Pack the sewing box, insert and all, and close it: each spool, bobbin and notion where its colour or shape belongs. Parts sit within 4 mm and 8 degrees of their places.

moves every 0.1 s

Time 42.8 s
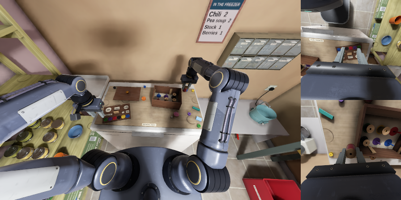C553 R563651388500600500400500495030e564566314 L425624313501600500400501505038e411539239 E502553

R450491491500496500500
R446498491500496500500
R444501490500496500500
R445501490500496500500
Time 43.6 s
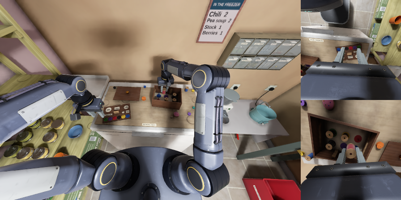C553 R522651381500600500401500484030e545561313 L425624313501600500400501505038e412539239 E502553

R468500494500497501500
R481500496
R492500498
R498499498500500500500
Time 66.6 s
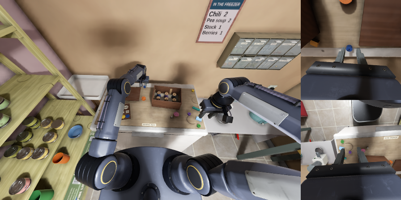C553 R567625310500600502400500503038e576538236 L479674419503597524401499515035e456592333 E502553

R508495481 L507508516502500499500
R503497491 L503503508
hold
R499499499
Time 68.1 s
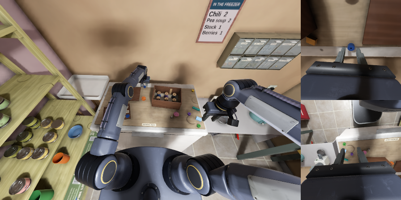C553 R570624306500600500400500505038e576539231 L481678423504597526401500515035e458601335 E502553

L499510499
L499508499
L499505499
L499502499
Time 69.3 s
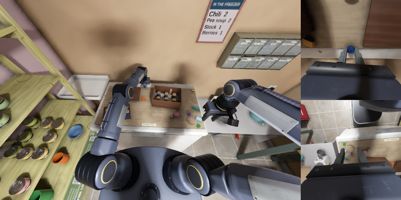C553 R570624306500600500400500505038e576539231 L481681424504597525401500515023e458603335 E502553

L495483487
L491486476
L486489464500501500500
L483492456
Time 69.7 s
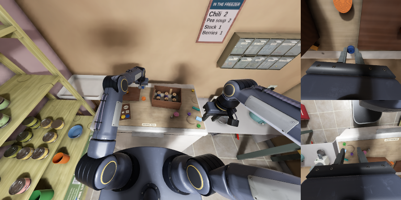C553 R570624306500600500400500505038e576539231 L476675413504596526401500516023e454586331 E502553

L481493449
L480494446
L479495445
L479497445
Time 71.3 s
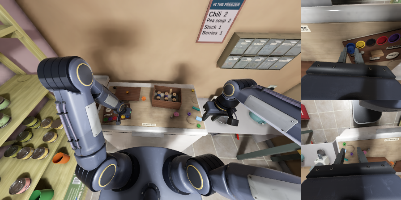C553 R570624306500600500400500505038e576539232 L449677343505596526401500517023e440546301 E502553

hold
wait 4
L500500500
hold
hold
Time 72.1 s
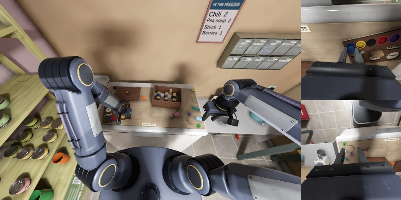C553 R570624306500600500400500505038e576539232 L449677343504597526401500517023e440547302 E502553

hold
L500503499
L500506500
L500507500
L499505499
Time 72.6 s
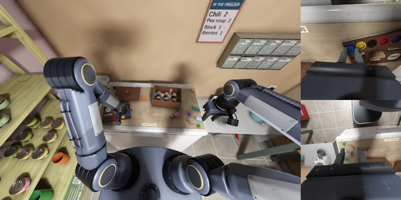C553 R570624306500600500400500505038e576539232 L449679343504597526401500517023e441548304 E502553

L499504499
L499504499
hold
hold
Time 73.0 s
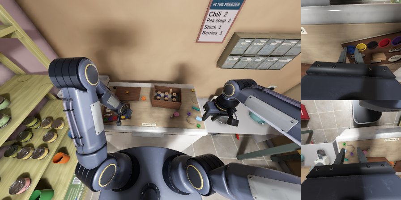C553 R570624306500600500400500505038e576539232 L449681343504597526401500517023e442549305 E502553

hold
L500500499500500500510
L500500499500500500508
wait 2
L500498499
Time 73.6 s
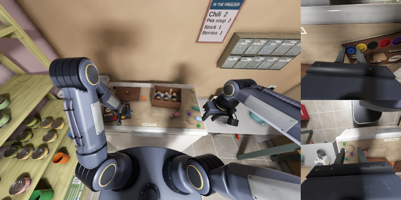C553 R570624306500600500400500505038e576539232 L449681343504597526401500517033e442549305 E502553

L499491500
L498484503500499500500
L491480516501494500500
L483481530500488500504
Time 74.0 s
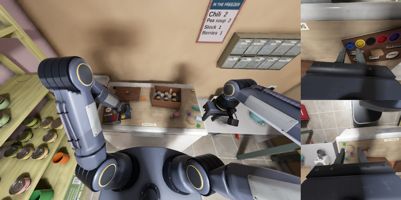C553 R570624306500600500400500505038e576539232 L448677344504597526401500516031e439546301 E502553

L476486542500483500500
L473491547500481500500
L473494549500481500500
L472494550500480500500
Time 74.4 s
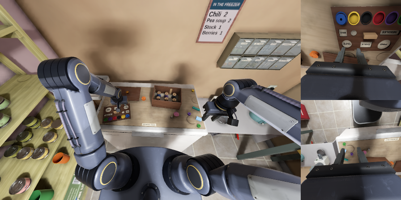C553 R570624306500600500400500505038e576539232 L439671362498597526400500492035e435550305 E502553

L473494548501481500500
L474495545501482500500
L476499542500483500500
L476503543500483500500
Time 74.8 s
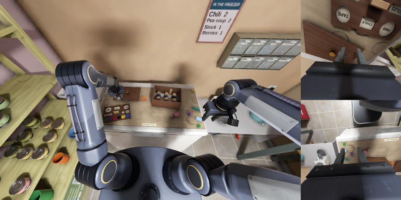C553 R570624306500600500400500505038e576539232 L427670384491597524407500462035e436558314 E502553

L475506545501482500500
L473507548501481501500
L472508550501481501500
L473508549501481500500
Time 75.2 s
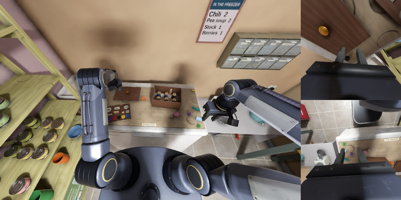C553 R570624306500600500400500505038e576539232 L418673401485597521418500442035e437574326 E502553

L476506542501483500500
L480505535501486500500
L485503527501490500500
L489502520501493500500
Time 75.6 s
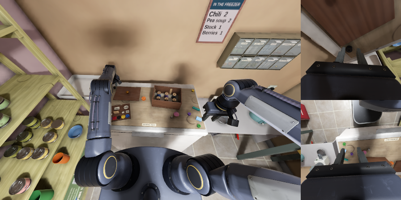C553 R570624306500600500400500505038e576540231 L408676418481597516435500424035e434597335 E502553

L494500511501496501500
hold
hold
hold
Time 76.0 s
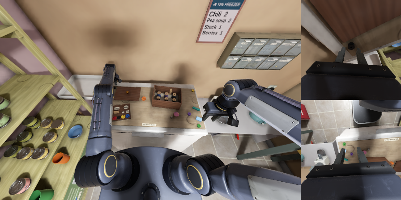C553 R570624306500600500400500505038e576540231 L407676421479597516438500422035e433604336 E502553

hold
hold
L500498499
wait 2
L500499499
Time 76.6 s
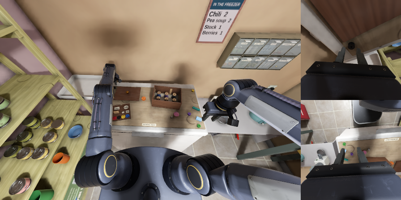C553 R570624306500600500400500505038e576539231 L407676421479597516438500422035e433604336 E502553

hold
L500501498
L500504498
L499507498
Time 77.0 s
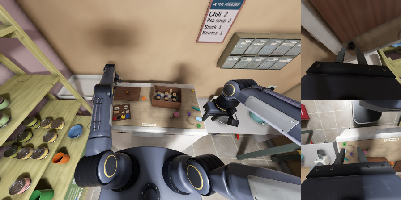C553 R570624306500600500400500505038e576539231 L407677421479597516438500422035e433605336 E502553

L499510498
L500510498
L501508499
L500505499
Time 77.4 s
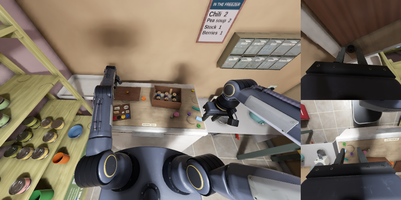C553 R570624306500600500400500505038e576539231 L407681421479597516438500422035e433607336 E502553

hold
hold
L500499498500500499485
hold
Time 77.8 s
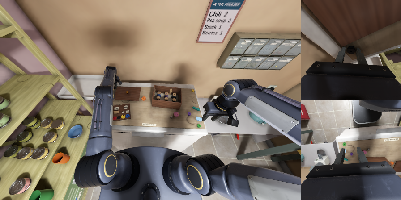C553 R570624306500600500400500505038e576539231 L407682421480597516438500422035e432608336 E502553

hold
hold
hold
L500499499
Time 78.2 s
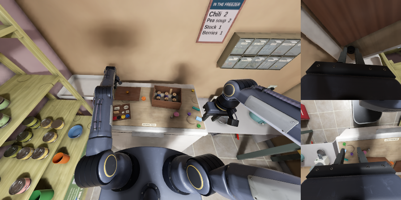C553 R570624306500600500400500505038e576539231 L407682421480597516438500422024e432608336 E502553

L500497499
L500491498
L501484495500501500500
L504482487500503501500
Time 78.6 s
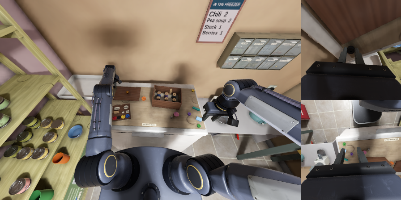C553 R570624306500600500400500505038e576539231 L407678420480597516437500422024e433604336 E502553

L507485478500505501500
L509487472500507500500
L511490464500509499500
L514492456500511500500
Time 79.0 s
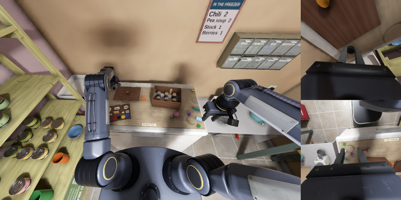C553 R570624306500600500400500505038e576539231 L411673408482596519429501430024e435582330 E502553

L516493449500512500500
L517494446499512500500
L517495444499513500500
L517496445499513500500
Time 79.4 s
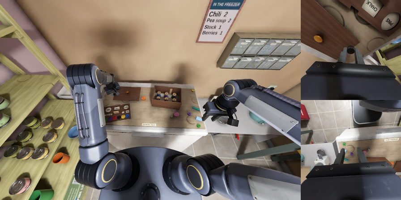C553 R570624306500600500400500505038e576539232 L417671387485596523417500444024e436563318 E502553

L517496445499513500500
L517497445499514500500
L517498445499514500500
L517499445499513499500
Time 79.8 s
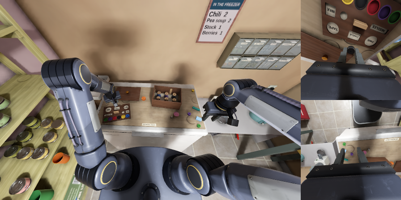C553 R570624306500600500400500505038e576539232 L424670365490596525408500461024e435551306 E502553

L517499445499513499500
L517500446499513500500
L515507452499512500500
L512515461500510500500
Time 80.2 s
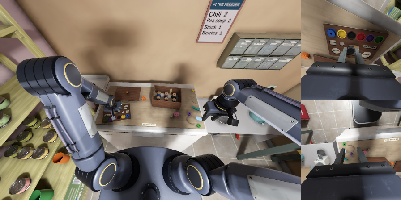C553 R570624306500600500400500505038e576539232 L430670347494597525403500476024e435544297 E502553

L507518474500506500500
L504515486500503500500
L501509495
L500503498
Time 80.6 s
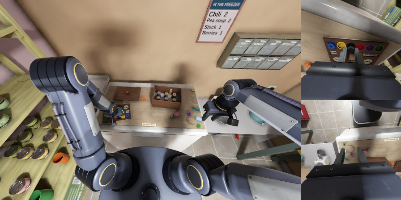C553 R570624306500600500400500505038e576539232 L432677340496597526402500483024e437546300 E502553

hold
hold
L500503499
L500506499
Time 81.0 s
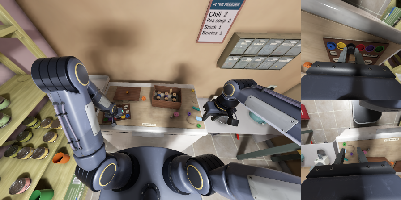C553 R570624306500600500400500505038e576539232 L432678340496597526402500482024e437546300 E502553

L500507499
L500506500
L499505499
L499504499
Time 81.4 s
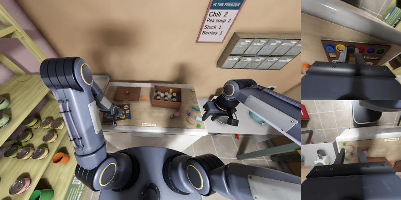C553 R570624306500600500400500505038e576539232 L432680340495597526402500482024e438548303 E502553

L500502499
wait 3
L500500499500500500510
L500500499500500500507
hold
